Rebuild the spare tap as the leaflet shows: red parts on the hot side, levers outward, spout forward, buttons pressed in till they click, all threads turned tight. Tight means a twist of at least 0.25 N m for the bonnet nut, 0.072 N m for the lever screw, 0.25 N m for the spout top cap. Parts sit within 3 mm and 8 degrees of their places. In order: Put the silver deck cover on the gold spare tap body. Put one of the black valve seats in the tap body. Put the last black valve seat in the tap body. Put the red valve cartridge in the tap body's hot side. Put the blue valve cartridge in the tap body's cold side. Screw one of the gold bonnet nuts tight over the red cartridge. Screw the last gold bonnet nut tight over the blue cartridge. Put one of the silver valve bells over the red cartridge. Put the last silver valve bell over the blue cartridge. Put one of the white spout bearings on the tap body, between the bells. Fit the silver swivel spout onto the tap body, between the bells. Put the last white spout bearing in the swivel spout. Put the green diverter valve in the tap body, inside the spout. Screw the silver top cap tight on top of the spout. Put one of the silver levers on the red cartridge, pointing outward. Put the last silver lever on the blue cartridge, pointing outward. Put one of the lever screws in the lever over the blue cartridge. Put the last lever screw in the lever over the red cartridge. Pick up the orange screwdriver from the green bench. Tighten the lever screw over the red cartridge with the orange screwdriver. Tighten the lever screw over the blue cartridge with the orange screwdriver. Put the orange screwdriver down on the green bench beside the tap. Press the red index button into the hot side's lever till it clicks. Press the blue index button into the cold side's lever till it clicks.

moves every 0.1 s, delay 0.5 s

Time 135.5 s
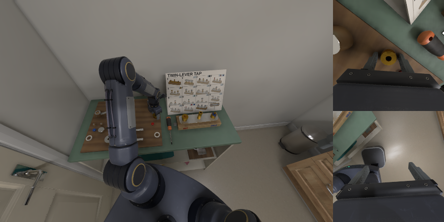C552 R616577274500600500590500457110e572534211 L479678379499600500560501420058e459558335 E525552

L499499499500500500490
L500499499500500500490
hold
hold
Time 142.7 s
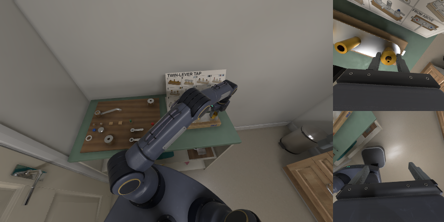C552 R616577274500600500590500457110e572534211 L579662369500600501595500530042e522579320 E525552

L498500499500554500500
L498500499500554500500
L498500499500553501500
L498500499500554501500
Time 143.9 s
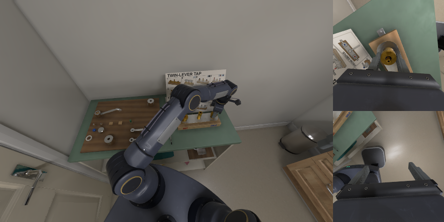C552 R616577274500600500590500457110e571534211 L579662369500600500449500414042e516580328 E525552

L498500500500549500500
L498500500500531500500
L498500500500512500500
hold
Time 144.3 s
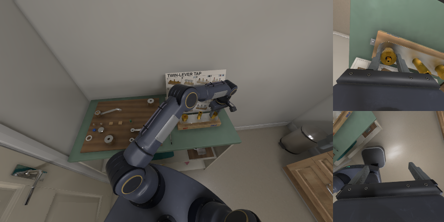C552 R616577274500600500590500457110e572534211 L579662369500600500403500475042e514581331 E525552

hold
L498500500500500500511
hold
hold
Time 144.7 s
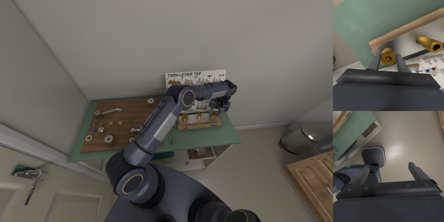C552 R616577274500600500590500457110e572534211 L579662369500600500408500540042e512583333 E525552

hold
hold
hold
L500499499500496500500
L499499499500476500500
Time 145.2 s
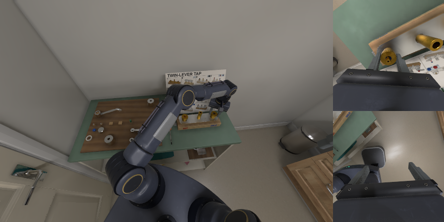C552 R616577274500600500590500457110e572534211 L579662369500600500409500542047e512583333 E525552

L499499499500456500500
L499499499500446500500
L499499499500444500500
L499499499500445500500
L499499499500444500500
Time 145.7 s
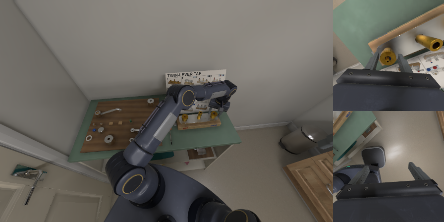C552 R616577274500600500590500457110e572534211 L579662369500600500408500540053e512583333 E525552

L498499499500444500500
L498499500500444500500
L499499500501444500500
L499499499501445500500
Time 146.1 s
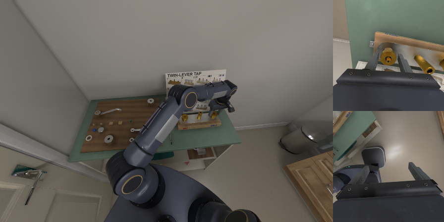C552 R616577274500600500590500457110e572534211 L579662369500600500402500479053e514582331 E525552

L499499499500444500500
L499499499500443499500
L498500500500444499500
L498499500500445500500
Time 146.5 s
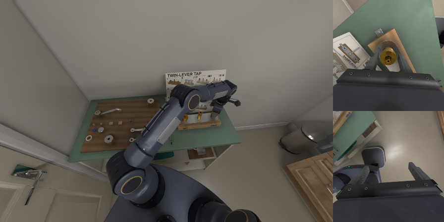C552 R616577274500600500590500457110e572534211 L579662369500600500460500408053e516580328 E525552

L499499499500445500500
L499499499500444500500
L498499499500443500500
L498499500500445500500
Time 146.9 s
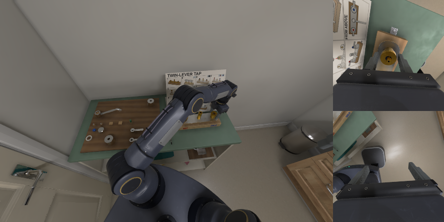C552 R616577274500600500590500457110e572534211 L579662369500600500541500409053e518579325 E525552

L499500500500444500500
L499500499500444499500
L499499499500444499500
L498498500500443500500
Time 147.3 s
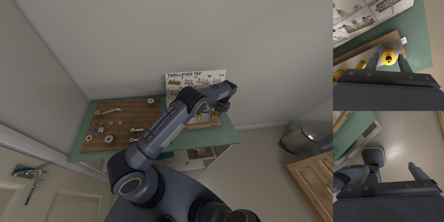C552 R616577274500600500590500457110e572534211 L579662369500600500595500470053e521579322 E525552

L499499499500443500500
L499500499500449500500
L498500500500468500500
L499499500
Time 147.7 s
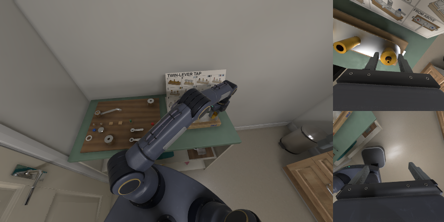C552 R616577274500600500590500457110e572534211 L579662369499600500591501540053e523579319 E525552

hold
L499499499501500500460
L499499499500500500460
L499499499500500500460
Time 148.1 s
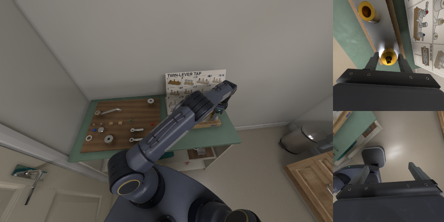C552 R616577274500600500590500457110e572534211 L579662369500600500522500597053e526580317 E525552

L498499500
hold
L498499499500500500460
L498499499500504500500
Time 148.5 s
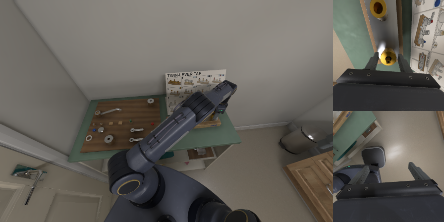C552 R616577274500600500590500457110e572534211 L579662369500600500512500599053e526580316 E525552

L498499499500523500500e500501501
L498499499500544500500
L498499499500554500500
L498499499500556500500
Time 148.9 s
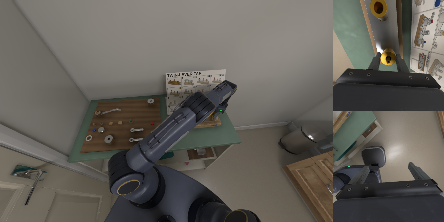C552 R616577274500600500590500457110e571534211 L579662369500600500512500599041e526580316 E525552

L498499499500557500500
L498499499500557500500
L498499499499557500500
L498499499499557500500
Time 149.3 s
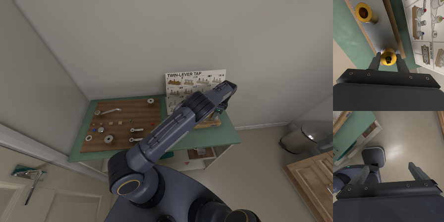C552 R616577274500600500590500457110e571534211 L579662369500600500544500590041e525580317 E525552

L498499499500556500500
L498499499500557500500
L498499499500556500500
L498499499500556500500
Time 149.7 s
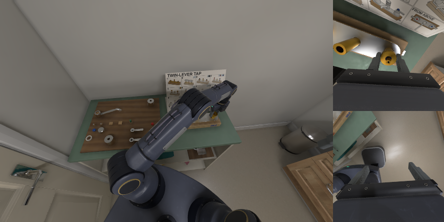C552 R616577274500600500590500457110e571534211 L579662369500600501596500528041e523579320 E525552

L498499499500557500500
L498499499500556500500
L498499499500556501500
L498499499500556500500
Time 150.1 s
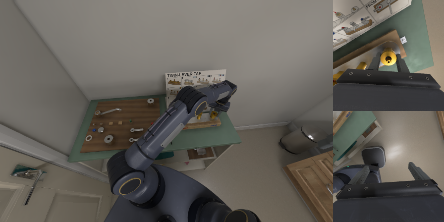C552 R616577274500600500590500457110e571534211 L579662369500600500585500447041e520579323 E525552

L498499499500555500500
L498499499500557500500
L498499499500556500500
L498499499500556500500
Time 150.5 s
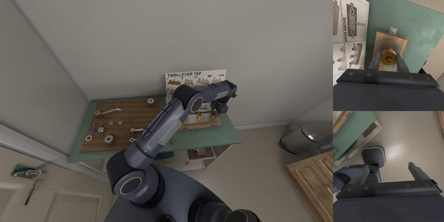C552 R616577274500600500590500457110e571534211 L579662369500600500527500404041e517579326 E525552

L498499499500556500500
L498499500500555500500
L498499500500557500500
L498499500500553500500
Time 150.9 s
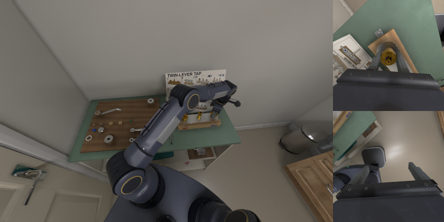C552 R616577274500600500590500457110e571534211 L579662369500600500447500415041e515581329 E525552

L498499500500532500500
L498499499500512500500
hold
hold
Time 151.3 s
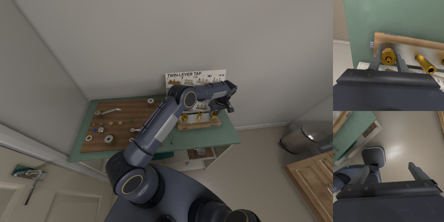C552 R616577274500600500590500457110e571534211 L579663369500600500400500492041e513582332 E525552

L498499499500500500512
hold
hold
hold
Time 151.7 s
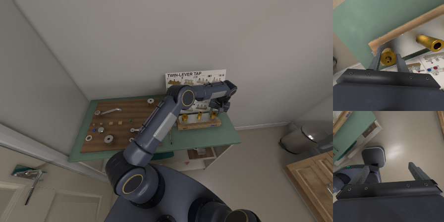C552 R616577274500600500590500457110e571534211 L579663369500600500409500542041e512583333 E525552

hold
L499499500
L499499500500496500500
L499499499500476500500
L499499499500456500500
L499499500500446500500
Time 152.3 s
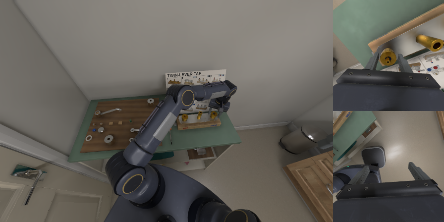C552 R616577274500600500590500457110e571534211 L579663369500600500409500542053e512583333 E525552

L499499500500444500500
L499499499500443500500
L498499499501444500500
L498499499501443500500
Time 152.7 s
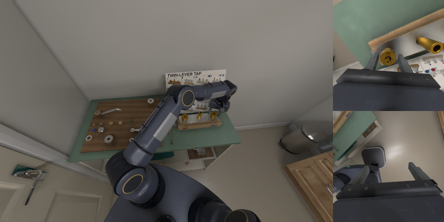C552 R616577274500600500590500457110e572534211 L579663369500600500404500529053e512583333 E525552

L499499500500444500500
L499499500500443500500
L499499499500445500500
L498499499500444500500
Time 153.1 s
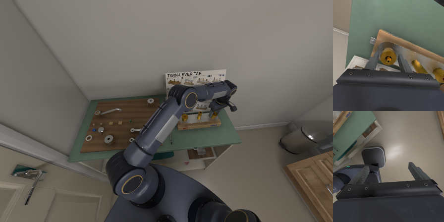C552 R616577274500600500590500457110e572534211 L579662369500600500413500450053e514582331 E525552

L498499500500443500500e508499490
L499500500500443500500
L499499499500445500500
L498499499500443500500
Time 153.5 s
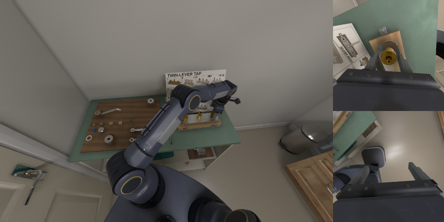C552 R616577274500600500590500457110e572534211 L579662369500600500480500402053e517580328 E525552

L498499499501444500500
L499500499501445500500
L499500500500445500500
L499499500500443499500
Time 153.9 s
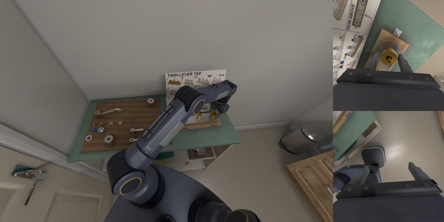C552 R616577274500600500590500457110e572534211 L579662369500600500559500419053e520580324 E525552

L498499499500443499500
L498499499500444500500
L499499500500447500500
L499499500500467500500
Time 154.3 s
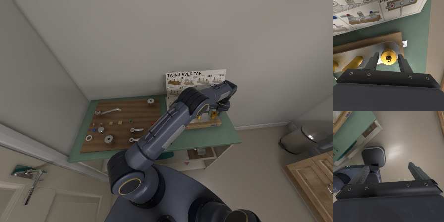C552 R616577274500600500590500457110e572534211 L579662369499600500599501489053e522579321 E525552

L498499500500488500500
hold
L499499499501500500460
L499499499500501500460
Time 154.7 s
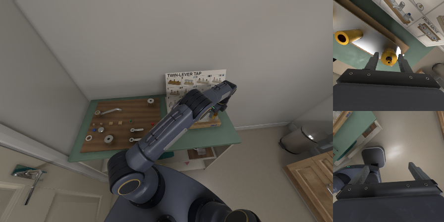C552 R616577274500600500590500457110e572534211 L579663369500600500574500567053e524579318 E525552

L499499499500501500460
L498500500
L498500499500500500460
hold
